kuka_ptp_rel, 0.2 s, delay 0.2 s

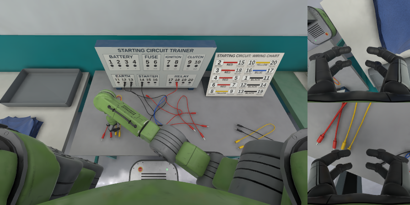R joints -54 5 67 20 42 -119 150, 354 191 896, -6 -5 -100, 58 -82 1, 33, tips 18 -24 130, 18 24 130, -18 24 130, -18 -24 130. L joints 72 4 62 45 126 146 -66, 244 646 976, 6 -4 -100, 45 90 -1, 33, tips 19 24 131, 18 -24 131, -18 -24 131, -18 24 131. Torso joints 769. Base. Head 0 60. Camera 99 4 1599, 50 0 -87, 0 -100 0

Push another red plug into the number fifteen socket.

R: PTP_REL {A1 -1.46, A2 6.44, A3 -7.76, A4 -0.80, A5 -1.74, A6 3.61, A7 1.56}
R: GRIP(32.3)
L: PTP_REL {A1 -0.03, A2 -0.79, A3 2.81, A4 -2.06, A5 0.18, A6 -0.24, A7 0.21}
L: GRIP(32.5)
SET_torso({t1 -4.9})
